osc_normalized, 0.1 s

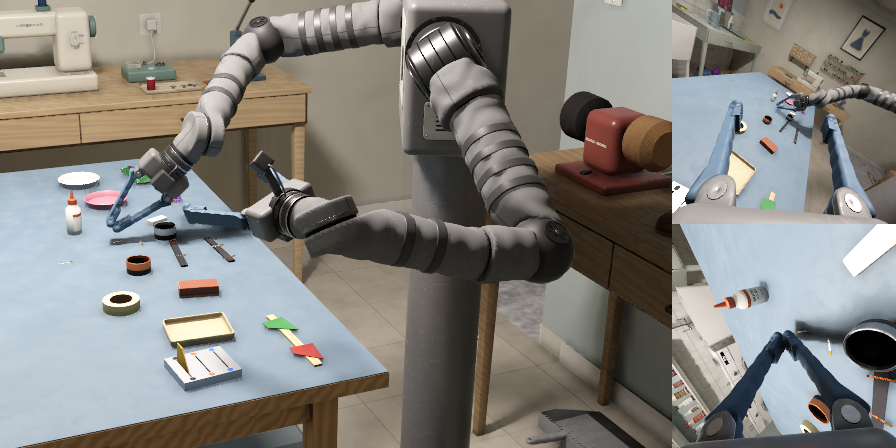R 661 39 41, 69 18 -70, -68 -17 -72, 0. L 380 437 253, 67 -74 -7, -69 -65 32, 124. Camera 171 1908 765, 3 -93 -36, -100 -3 2

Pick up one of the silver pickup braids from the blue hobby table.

[0.003, 0.014, -0.035, 0.001, 0.000, 0.123, 1.00, 0.000, 0.000, 0.000, 0.000, 0.000, 0.000, -1.00]
